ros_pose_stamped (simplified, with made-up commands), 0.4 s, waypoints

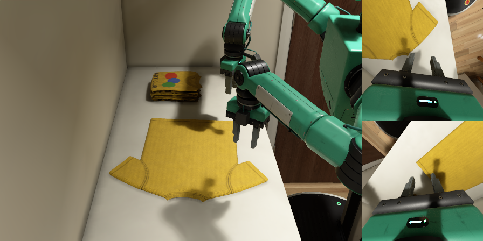R 469 -37 168, 0 -1 -100, 43 90 -1, 44. L 427 330 195, 0 0 -100, -90 44 0, 44. Base. Camera 492 1264 862, 11 -83 -54, -99 -12 -1
right_pose: {position: {x: 0.4689, y: -0.0371, z: 0.1681}, orientation: {x: -0.221, y: -0.975, z: 0.003, w: 0.001}}
right_gripper: {position: 0.0438}
left_pose: {position: {x: 0.4273, y: 0.3303, z: 0.1955}, orientation: {x: -0.527, y: 0.850, z: 0.001, w: 0.003}}
left_gripper: {position: 0.0438}
base: {forward: 0.0000, left: 0.0000, turn_left: 0.000}

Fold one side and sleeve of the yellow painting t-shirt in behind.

right_pose: {position: {x: 0.4658, y: -0.0371, z: 0.1120}, orientation: {x: -0.452, y: -0.892, z: 0.003, w: -0.002}}
left_pose: {position: {x: 0.4053, y: 0.2953, z: 0.1265}, orientation: {x: -0.718, y: 0.696, z: -0.003, w: 0.005}}
base: {forward: 0.0001, left: -0.0002, turn_left: 0.000}
